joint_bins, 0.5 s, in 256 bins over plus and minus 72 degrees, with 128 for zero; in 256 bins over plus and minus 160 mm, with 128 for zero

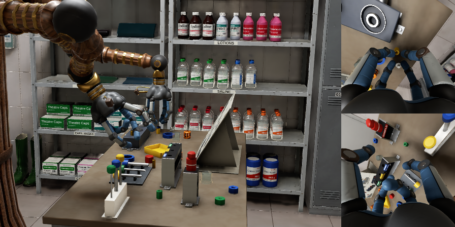R joints 35 93 -123 144 29 -85 -40, 528 -105 178, 60 1 -80, -76 32 -57, 46, tips 0 -91 179, 30 0 179, 0 -26 113, -30 0 179. L joints 96 70 -99 97 69 -84 -19, 489 677 69, 0 0 -100, -92 39 0, 28, tips 0 24 179, 24 0 179, 0 -24 178, -24 0 178. Torso joints 413. Base. Camera 872 -1638 601, -14 97 -21, 99 14 1

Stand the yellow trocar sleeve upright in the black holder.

102 110 110 124 105 109 136 60 128 128 128 128 128 128 128 128 128 128 128 128 128 128 128 128 128 128 128 37 128 128 128 128 128 128 128 128 128 128 128 128 128 128 128 128
